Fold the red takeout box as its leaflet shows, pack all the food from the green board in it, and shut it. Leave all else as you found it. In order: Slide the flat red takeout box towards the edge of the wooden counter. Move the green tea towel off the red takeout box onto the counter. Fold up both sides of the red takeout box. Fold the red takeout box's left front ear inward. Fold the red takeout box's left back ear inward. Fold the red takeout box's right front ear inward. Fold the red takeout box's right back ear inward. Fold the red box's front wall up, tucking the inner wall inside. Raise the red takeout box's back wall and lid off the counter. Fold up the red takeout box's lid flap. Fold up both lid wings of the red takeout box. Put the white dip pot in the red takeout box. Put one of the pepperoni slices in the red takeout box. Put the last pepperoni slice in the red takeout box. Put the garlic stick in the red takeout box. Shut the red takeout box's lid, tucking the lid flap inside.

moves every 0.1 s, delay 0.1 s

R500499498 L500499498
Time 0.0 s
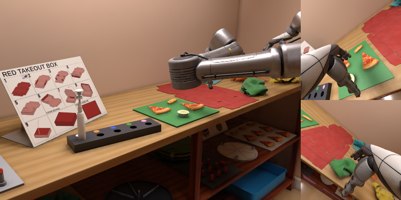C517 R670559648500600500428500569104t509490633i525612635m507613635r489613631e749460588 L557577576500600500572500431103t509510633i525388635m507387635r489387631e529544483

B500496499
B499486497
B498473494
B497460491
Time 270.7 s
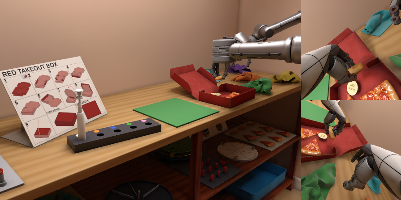C517 R639577696500600500400500504046t512508633i516594635m507547580r489543571e744493676 L601590659499600500571501430022t515471634i525432636m507432636r489434631e580541560

hold
hold
hold
L500519498
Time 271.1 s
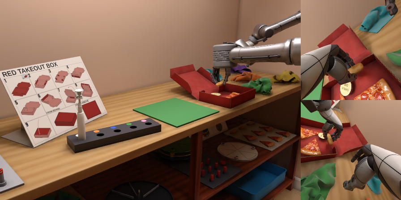C517 R639577696500600500400500504046t512508633i516594635m507547580r489543571e744493676 L601595660500600501571501429022t515471634i525432636m507432636r489434631e580542560

L499538498
L499537498
L500524499t502493499i500504499m500502499r499501500e505512501
L501512498t501498500i500501500m500501500r499500500
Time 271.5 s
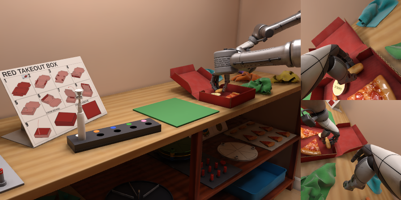C517 R639577696500600500400500504046t512508633i516594635m507547580r489543571e744493676 L601608660500600501571501429022t515471634i525432636m507432636r489434631e582551559

L501502498500500501500t500501500i500499500m500499500r500499500
hold
Lt500501500i500499500m500499500r501499500
Lt500501500i500499500m500499500r500498500
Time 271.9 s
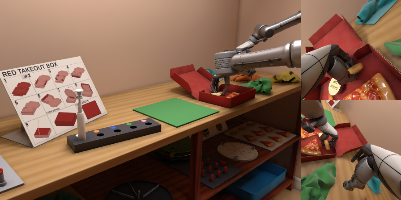C517 R639577696500600500400500504046t512508633i516594635m507547580r489543571e744493676 L601610659499600501571501429025t515472635i525431636m507431636r489432632e582551559

Lt500503500i500497500m500497500r500497500
Lt499506500i500492500m500493500r500492500
Li500492499m500493499r500491500
Lt500502499
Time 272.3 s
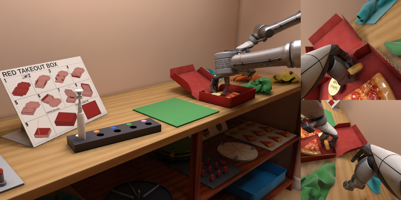C517 R639577696500600500400500504046t512508633i516594635m507547580r489543571e744493676 L601610659499600501571501429035t514477635i525425636m507425636r489426632e582551559

Lt500499500
hold
Lt500499500
Li500501500
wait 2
L500477499
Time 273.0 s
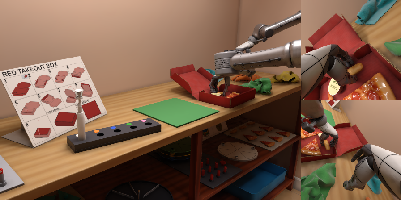C517 R639577696500600500400500504046t512508633i516594635m507547580r489543571e744493676 L601610659499600501571501429037t514476634i525423635m507422635r489422632e582551559

L499457497t500502500i500498500m499498501r500498500
L493457485500504500500t499505500i500494500m499494501r500494500
L485466473500509500500t499508500i500491500m500491500r500491500e472479473
L479474464501513500500t498510500i500490500m500490500r500490500e467481463
